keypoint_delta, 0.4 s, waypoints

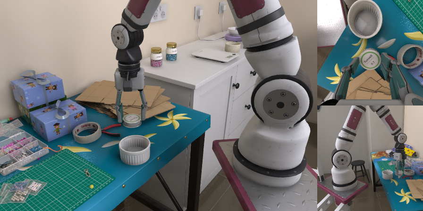R -84 404 751, 0 100 0, -100 0 -1, 58. Camera 491, 0 44 90, 100 0 0

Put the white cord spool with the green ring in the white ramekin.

R513494417494500511506500487
